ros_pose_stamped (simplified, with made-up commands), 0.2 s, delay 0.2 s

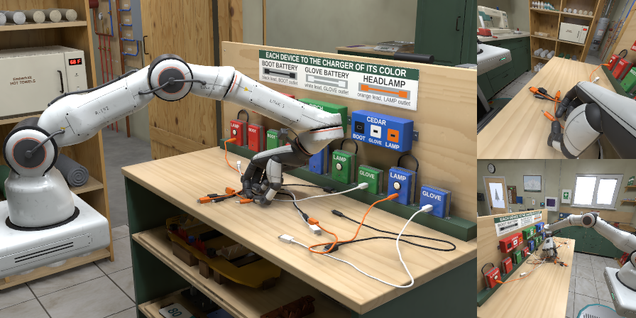R 579 -158 -2, -44 4 -90, 5 100 2, 0, tips 25 54 154, 26 86 156, 9 62 106, -14 57 94, -30 55 84. Base. Camera -276 -1300 570, 55 78 -30, 81 -58 -2
pose: {position: {x: 0.5788, y: -0.1583, z: -0.0017}, orientation: {x: -0.022, y: -0.974, z: -0.015, w: 0.225}}
gripper: {position: 0.0000}
thumb: {thumb_x: 0.0249, thumb_y: 0.0537, thumb_z: 0.1543}
index: {index_x: 0.0256, index_y: 0.0858, index_z: 0.1557}
middle: {middle_x: 0.0088, middle_y: 0.0616, middle_z: 0.1056}
ring: {ring_x: -0.0140, ring_y: 0.0571, ring_z: 0.0943}
little: {little_x: -0.0301, little_y: 0.0554, little_z: 0.0845}
base: {forward: 0.0000, left: 0.0000, turn_left: 0.000}

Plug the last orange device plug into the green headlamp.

pose: {position: {x: 0.5782, y: -0.1579, z: -0.0030}, orientation: {x: -0.023, y: -0.973, z: -0.015, w: 0.228}}
thumb: {thumb_x: 0.0246, thumb_y: 0.0579, thumb_z: 0.1543}
index: {index_x: 0.0248, index_y: 0.0866, index_z: 0.1563}
middle: {middle_x: 0.0087, middle_y: 0.0616, middle_z: 0.1058}
ring: {ring_x: -0.0141, ring_y: 0.0570, ring_z: 0.0937}
little: {little_x: -0.0304, little_y: 0.0554, little_z: 0.0844}
